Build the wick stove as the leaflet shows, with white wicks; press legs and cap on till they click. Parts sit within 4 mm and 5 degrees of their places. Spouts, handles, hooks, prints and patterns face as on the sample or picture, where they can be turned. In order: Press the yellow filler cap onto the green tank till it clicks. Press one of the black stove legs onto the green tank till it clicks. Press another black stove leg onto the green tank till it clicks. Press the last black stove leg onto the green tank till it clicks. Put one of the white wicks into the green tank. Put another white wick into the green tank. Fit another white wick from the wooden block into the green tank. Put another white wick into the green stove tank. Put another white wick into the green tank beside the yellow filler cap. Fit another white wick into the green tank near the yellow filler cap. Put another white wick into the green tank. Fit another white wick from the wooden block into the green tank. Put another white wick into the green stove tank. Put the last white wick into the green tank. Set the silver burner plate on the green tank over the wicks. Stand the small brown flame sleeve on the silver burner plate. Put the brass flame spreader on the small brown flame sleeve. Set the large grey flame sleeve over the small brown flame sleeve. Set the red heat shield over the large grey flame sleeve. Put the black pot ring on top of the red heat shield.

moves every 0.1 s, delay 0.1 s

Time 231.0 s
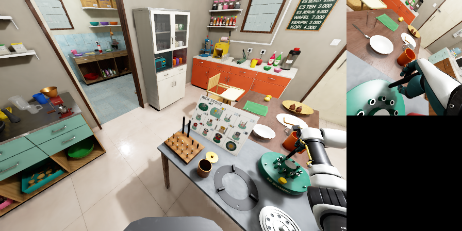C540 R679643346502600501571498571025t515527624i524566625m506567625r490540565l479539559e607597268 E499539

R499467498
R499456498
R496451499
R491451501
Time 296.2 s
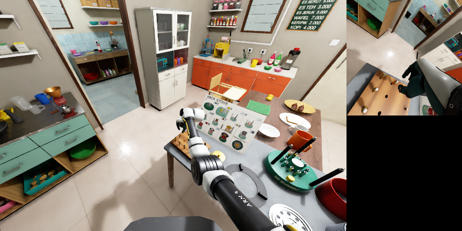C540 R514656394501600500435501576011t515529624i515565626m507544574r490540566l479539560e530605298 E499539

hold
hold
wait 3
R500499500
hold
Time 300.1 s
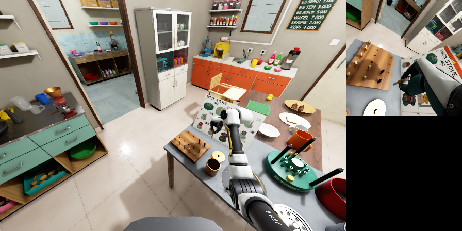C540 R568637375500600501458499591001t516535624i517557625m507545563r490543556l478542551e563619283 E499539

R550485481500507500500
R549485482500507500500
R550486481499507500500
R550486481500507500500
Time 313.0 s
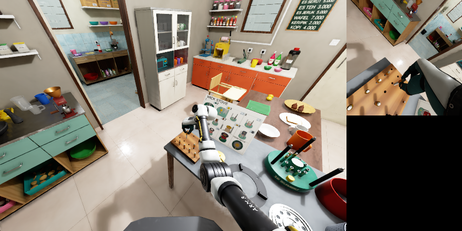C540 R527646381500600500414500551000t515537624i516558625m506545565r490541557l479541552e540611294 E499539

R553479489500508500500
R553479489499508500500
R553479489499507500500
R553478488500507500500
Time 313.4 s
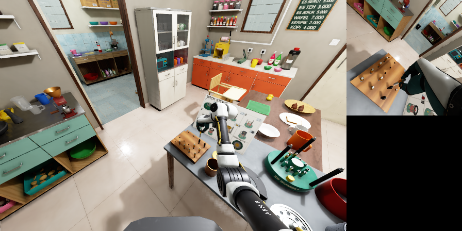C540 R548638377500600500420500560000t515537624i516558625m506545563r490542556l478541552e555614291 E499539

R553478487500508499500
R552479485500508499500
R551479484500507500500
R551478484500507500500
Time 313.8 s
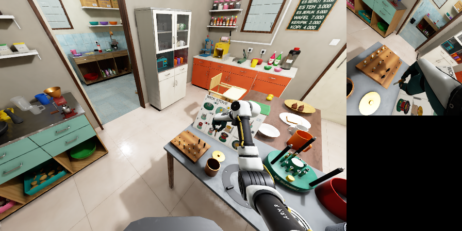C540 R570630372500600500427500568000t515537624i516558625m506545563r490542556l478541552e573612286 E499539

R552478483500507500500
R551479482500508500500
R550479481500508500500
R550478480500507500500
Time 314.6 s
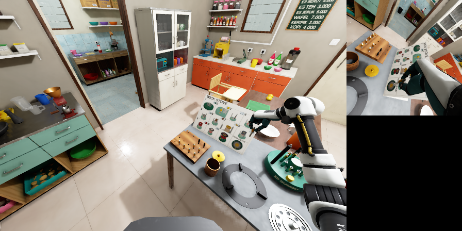C540 R612614357500600500443500582000t515537624i516558625m506545563r490542556l478541552e607596268 E499539

R549478475500507500500
R548479476500507500500
R549480475500509500500
R549484475500511500500
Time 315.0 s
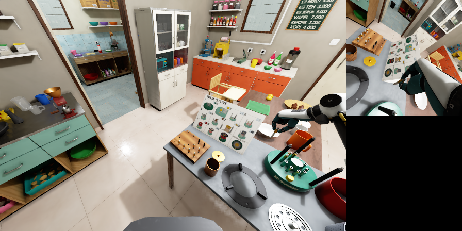C540 R633606347500600500452500588000t516537624i516558625m506545563r490543556l478542551e618583258 E499539

R547492476500511499500
R543504477500509499500
R534519481500506500500
R525531486500504500500
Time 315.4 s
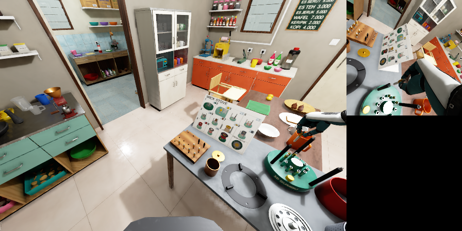C540 R653603338500600500465500594000t516537624i516558625m506545563r490543556l478542551e623572250 E499539

R515540492500503499500
R507545495499503499500
R502547497
R499548498500502500500
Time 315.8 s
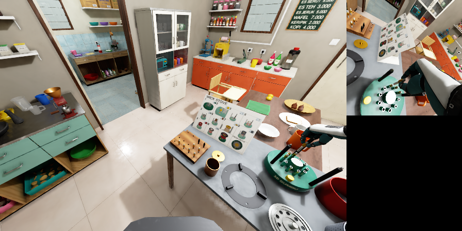C540 R661619334500600500470500595000t516537624i516558625m506545563r490543556l478542551e623575248 E499539

R498542499500502500500
R498533499500502499500
R497521499
hold
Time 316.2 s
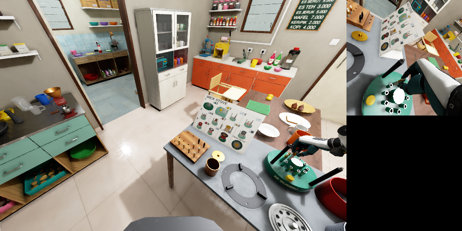C540 R661637334500600500472500596000t516537624i516558625m506545563r490543556l478542551e620584249 E499539

R498500499
hold
hold
R498498498500501500500
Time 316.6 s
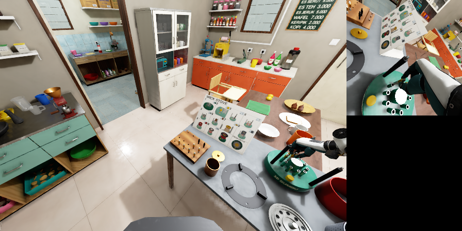C540 R661639334500600500473500596000t516537624i516558625m506545563r490543556l478542551e619585249 E499539

hold
R499499498501500500500
R499502497503500501500
R499506497503500501500
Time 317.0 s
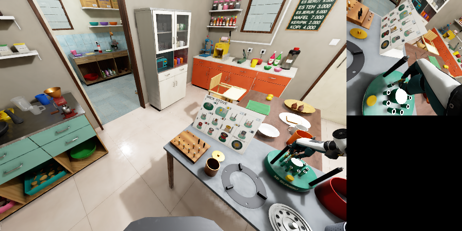C540 R661640334500600500473500596000t516537624i516558625m506545563r490543556l478542551e619585249 E499539

R499507497502500500500
R498505499
hold
R497499499
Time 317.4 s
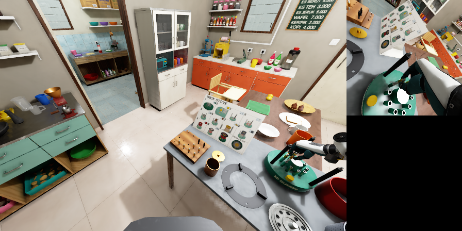C540 R661643333499600503473497596000t516537624i516558625m506545563r490543556l478542551e619585248 E499539

hold
hold
R499505499
R499513499
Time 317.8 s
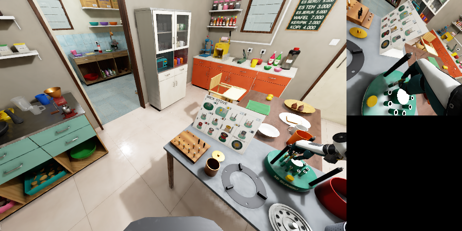C540 R661643333500600503473497596000t516537624i516558625m506545563r490543556l478542551e620585248 E499539

R498520499
R497523499
R498522499
R498518499
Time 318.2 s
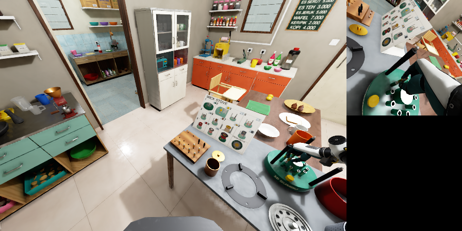C540 R662649333499600503473497596000t516537624i516558625m506545563r490543556l478542551e618589251 E499539

R498511499t501510496
Rt500508497i501492497
R498501498t500503499i500498499
R498498499t500499500i500501500
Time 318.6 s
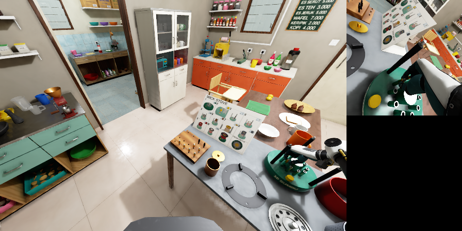C540 R662653334500600504473496596000t516537624i516558625m506545563r490543556l478542551e616592253 E499539

R498498499t501497500i500503500
R498498499t500495500i499505500
Rt500493500i499506500m500499505r500499504l501498503
Rt499495500i499503500m500499504l501497504
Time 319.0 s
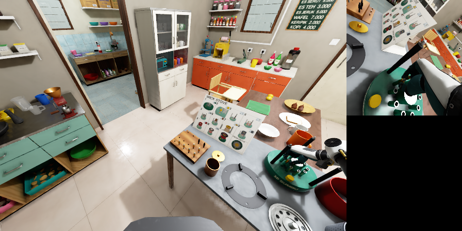C540 R661653333499600503473497596005t516534624i516562625m506545563r490543556l478542551e616591252 E499539

Rm500499508r500498507l500499504
Ri500499500m500500505r500499504l501498503
Rl501498503
R498497499m500500502r500500502l501499503
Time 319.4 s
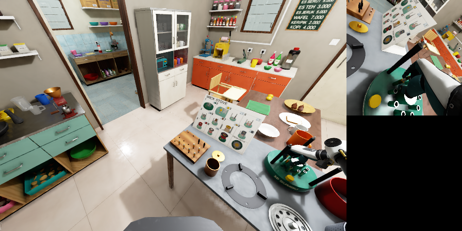C540 R661653333499600503473497596010t515529624i515565625m507544570r490541562l478540555e616591252 E499539

R497497499m500500502r500500502l500500502
Rr500500502
Rm499500502r500500502l500500501
Rl500500501
Rm500500502
R498492498
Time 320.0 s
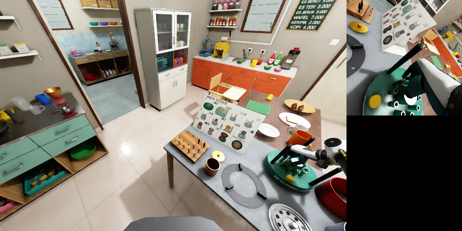C540 R661653333500600503473497596010t515529624i515565625m506544573r490540565l479539559e616591251 E499539

R498480498500499500500m500500501
R498467499500498500500
R498457499500498500500
R498451499500498500500t500499500i500501500
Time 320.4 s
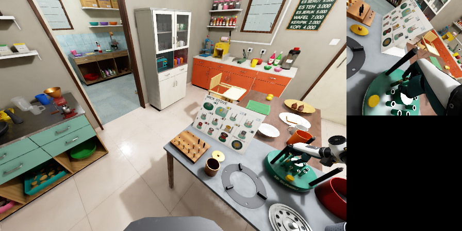C540 R661646333499600503472497596010t515529624i515565625m506544574r490540566l478539559e618587249 E499539

R498449498500498500500
R496449499500497500500
R493450501500497500500
R486453504500497500500
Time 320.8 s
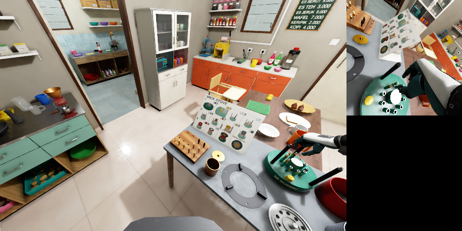C540 R661627333500600503469497595011t515528624i515565625m506544574r490540566l478539559e623576246 E499539

R478458508500497500500
R467467512500495500500
R457481517500492500500
R450495520500490500500
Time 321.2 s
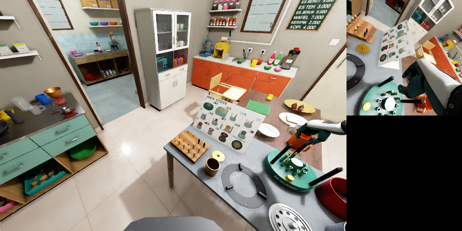C540 R653610337500600503464497593012t515528624i515565625m506544574r490540566l478539559e624570245 E499539

R448506522499489500500
R448513523499490500500
R448516523500491500500
R448517522500492500500
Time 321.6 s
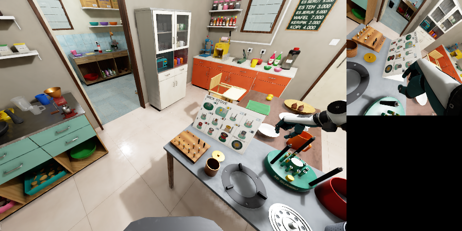C540 R633611346500600502451498587012t515528624i515565625m506544574r490540566l478539559e620582253 E499539

R448517521500493500500
R447517520500492500500
R447517519500492500500
R446517518500492500500
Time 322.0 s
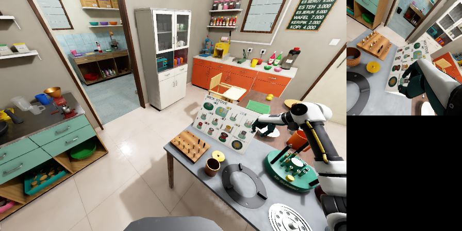C540 R612619355499600502441498581012t515528624i515565625m506544574r490540566l478539559e609597264 E499539

R446516517500492500500
R446516515500492500500
R447516514500493500500
R446517513500493500500
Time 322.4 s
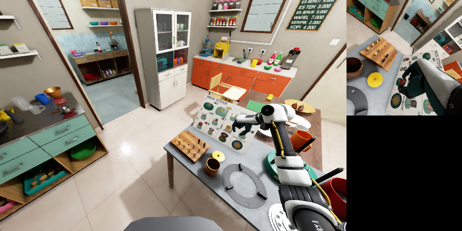C540 R590626363499600501432498574012t515528624i515565625m506544574r490540566l478539559e593608274 E499539

R445517512500492500500
R445517511500492499500
R445516510500492499500
R445516509500492500500
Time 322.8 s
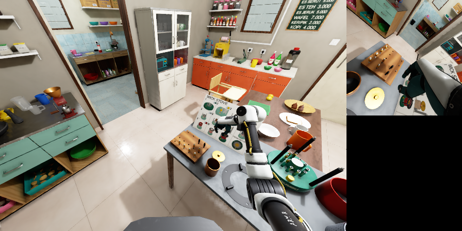C540 R569634368499600501425499566012t515528624i515565625m506544574r490540566l478539559e574616282 E499539

R444516508500492500500
R445516507500493500500
R444517507500493500500
R444517507500492500500
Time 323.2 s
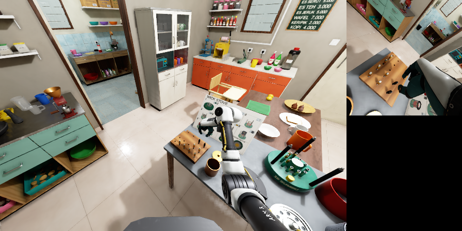C540 R546641372499600500418499557012t515528624i515565625m506544574r490540566l478539559e555618287 E499539

R444516507500492499500
R445515506500492499500
R448515506500492500500
R458515505501493500500
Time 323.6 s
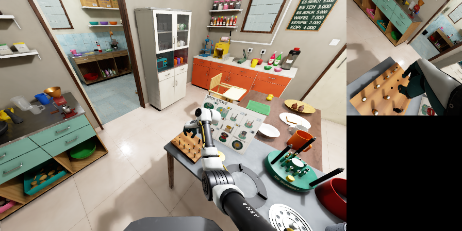C540 R524649375500600499412500547012t515528624i515565625m506544574r490540566l478539559e538616290 E499539

R472518503
R486514500
R495507499
hold
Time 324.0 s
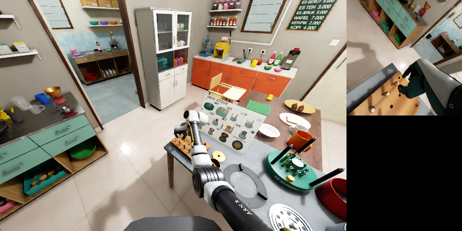C540 R512656377500600500409500542012t515528624i515565625m506544574r490540566l478539559e531613291 E499539

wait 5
R500499499
hold
hold
hold
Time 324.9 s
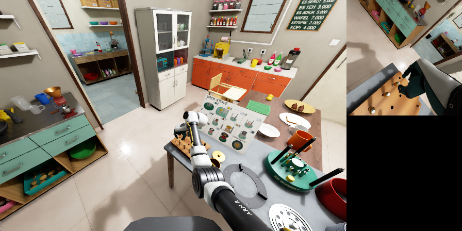C540 R511657377500600500409500542012t515528624i515565625m506544574r490540566l478539559e531613291 E499539

R499508499
R499517499t500504500i500496500
R500520499
R500515500t500504500i500496500
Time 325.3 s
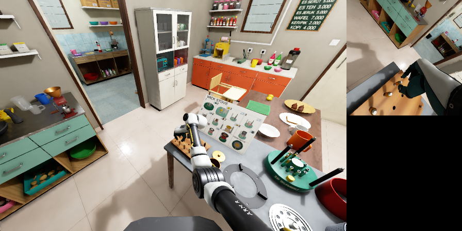C540 R512662377500600500409500542009t515530624i515564625m506544574r490540566l478539559e531613291 E499539

R499507499t500503500i500495500
R499501499500500500500t500503500
Rt500503500i500495500
R499498499t500503500i501495500
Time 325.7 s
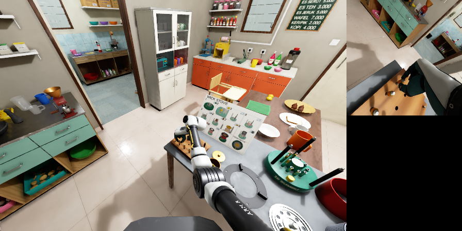C540 R512665377500600500409500542003t515533624i516559626m506544574r490540566l478539559e531613291 E499539

Rt500501500i500498500
Rt501505499i501495498m500500499r500500499
Rt501510497i501491496m500500497r500500497l501501498
Rt501511496i502490496
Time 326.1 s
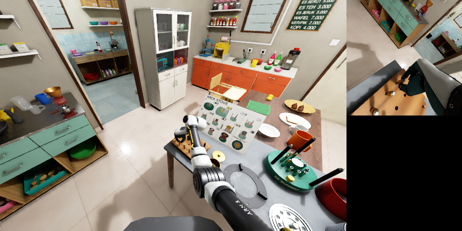C540 R512665378500600500409500542002t515534624i516557626m506544574r490541565l478539559e531613292 E499539

Rt501512496i502489496m500500497r500500497l501501497
R499492499500501500500m500500497r500500497
R499482499500502500500m500500497l500500498
R501470499500504500500m500500497r500500497l500500498
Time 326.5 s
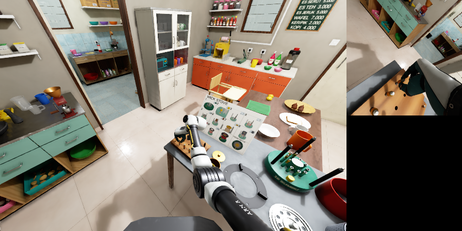C540 R512663377500600500410500543000t515535624i516556625m506544570r490541561l479540556e531613291 E499539

R505461499500504500500
R513457499500505500500m500500497r500501497l500501498
R523459499500505500500
R526469498500508500500m500500497r500501498l500501498
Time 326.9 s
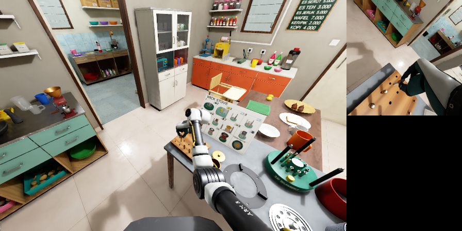C540 R515648377499600500412499548000t515535624i516556625m506544567r490541558l479540554e532614291 E499539

R523480498500513500500
R521488498499517500500m500500497r499501498l500501498
R526489499500519499500
R533488498500520499500
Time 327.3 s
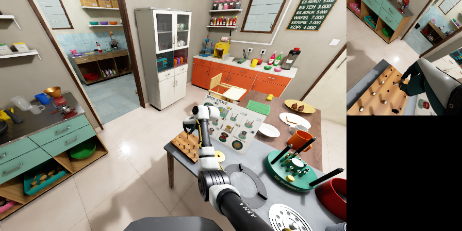C540 R526641377499600500423500564000t515535624i516556625m506544564r490542556l478541551e536616290 E499539

R541486498500520500500
R546485498500519500500
R548484498500519500500
R547484498500519500500
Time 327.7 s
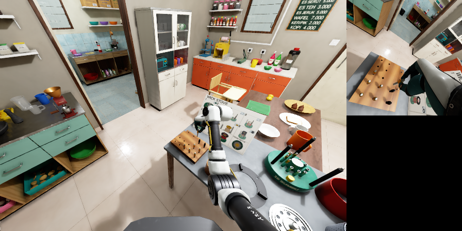C540 R543636377500600500444500583000t515535624i516556625m506544563r490542556l478542551e545619287 E499539

R546484498500519500500
R546483497500519499500
R545484495500519499500
R545483493500519499500
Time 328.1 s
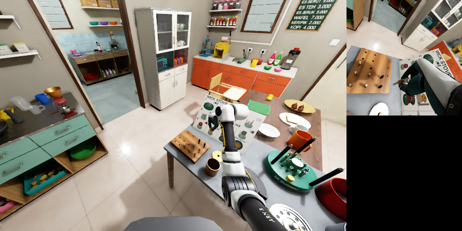C540 R563630376500600500469500595000t515535624i516556625m506544563r490542556l478542551e557619285 E499539

R546484492500520500500
R545483491500520500500
R544484489500519500500
R543483487500519499500
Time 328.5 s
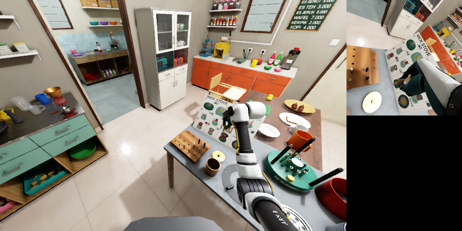C540 R581624373499600500497500600000t515535624i516556625m506544563r490542556l478542551e569617283 E499539

R543484485500519499500
R541484484500519500500
R541483483500519500500
R541483481500520500500
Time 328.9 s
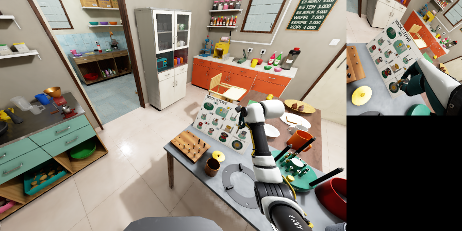C540 R599618367499600500524500597000t515535624i516556625m506544563r490542556l478542551e581614278 E499539

R540484480500519499500
R539484478500519499500
R539484476499519500500
R539484474499519500500
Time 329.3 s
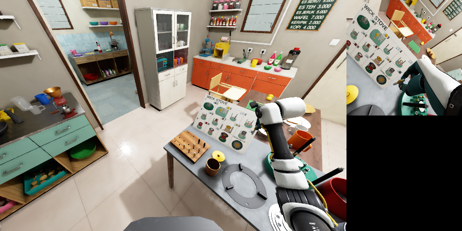C540 R616612358500600500550500587000t515535624i516556625m506544563r490542556l478542551e594610272 E499539

R539483473500519500500
R538483472500520499500
R537483472500520499500
R535484473500519500500
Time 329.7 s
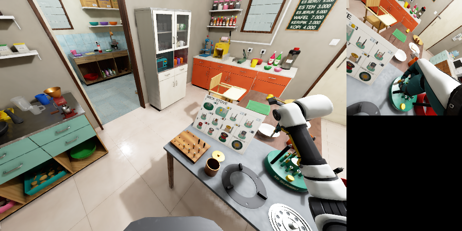C540 R633606348500600500572500570000t515535624i516556625m506544563r490542556l478542551e607601263 E499539

R532486475500519500500
R529488478500519500500
R525492481499519500500
R522495483499520500500
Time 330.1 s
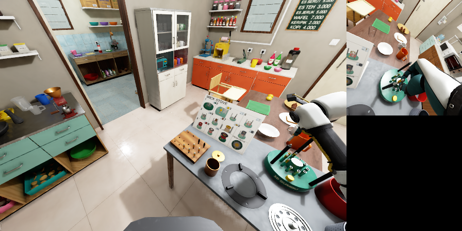C540 R646601338500600500588500548000t515535624i516556625m506544563r490542556l478542551e617590254 E499539

R519498485500520499500t502511497i501490497m500501500r500501500
R520505484500517499500
R525514481500513500500
R525524480500510500500
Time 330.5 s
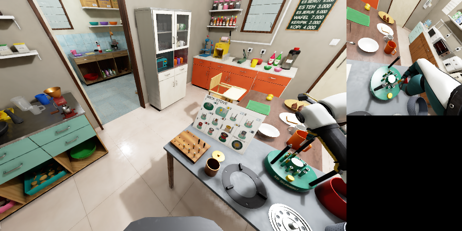C540 R655603331500600500597500523000t516536624i516557626m506545563r490543556l478542551e618587252 E499539

R519533484500508500500
R510540490500507500500
R504544496500507500500t501508497i502490496
R500545499500507500500t500505499i501493498
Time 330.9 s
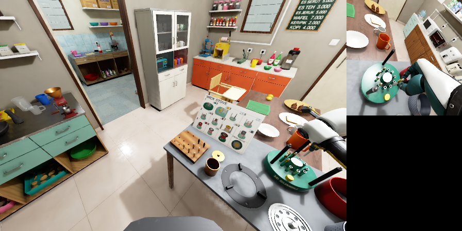C540 R662617326500600500599500512000t516536624i516557626m506545563r490543556l478542551e622580243 E499539

R499545500500507500500t500504499i501494498m500500502r500500501l501499501
R499540500500506499500i501495499m500499502r500499502l501499502
R498533499500505499500m500499503
R498519499500503499500r500499502
